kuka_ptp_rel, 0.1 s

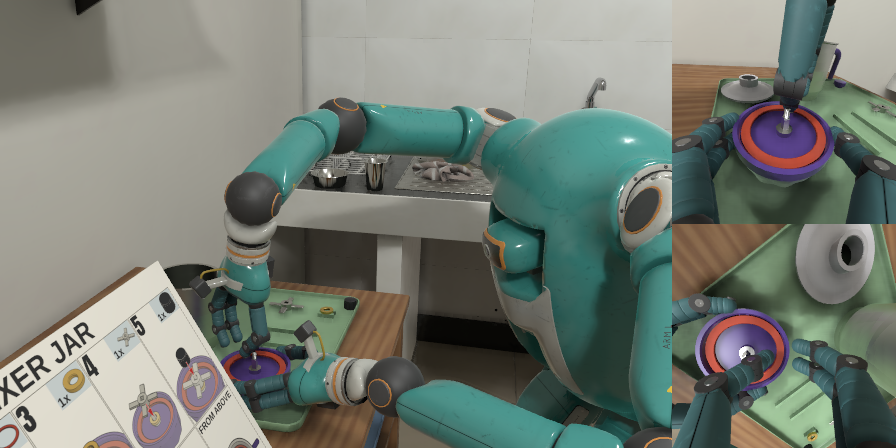R joints 124 22 -96 57 -80 84 -59, 598 16 66, 11 -17 -98, 48 -86 20, 19, tips 0 -19 145, 12 17 146, -12 16 146. L joints 52 56 -42 110 -135 16 -72, 573 58 38, 61 -75 -26, -76 -64 7, 96, tips 0 57 146, 12 -56 147, -12 -54 147. Torso joints 407. Base. Camera 669 868 533, -24 -92 -32, -97 25 0

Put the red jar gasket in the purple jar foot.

R: PTP_REL {A1 -0.91, A2 1.59, A3 1.35, A4 0.04, A5 1.38, A6 -0.65, A7 -1.68}
R: GRIP(23.6)
L: PTP_REL {A1 -0.01, A2 -0.04, A3 0.03, A4 0.02, A5 -0.05, A6 0.06, A7 0.01}
L: GRIP(81.2)
